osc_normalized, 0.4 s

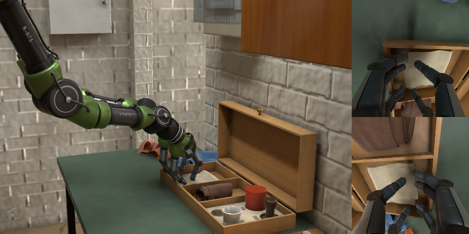R 640 -40 49, 18 4 -98, -98 -1 -18, 16, tips 0 -17 145, 12 16 147, -12 16 146. L 639 57 49, 18 -4 -98, 98 0 18, 16, tips 0 17 145, 12 -17 147, -12 -16 147. Base. Camera 101 -1365 586, 34 91 -23, 94 -35 0

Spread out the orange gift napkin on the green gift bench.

[-0.034, -0.007, 0.226, 0.003, -0.032, 0.000, 0.74, 0.000, 0.000, 0.000, 0.000, -0.010, -0.001, 0.000, 0.000, 0.000, -0.034, 0.000, 0.226, 0.000, -0.042, 0.000, 0.75, 0.000, 0.000, 0.000, 0.000, 0.010, -0.001, 0.000, 0.000, 0.000, 0.000, 0.000, 0.000]
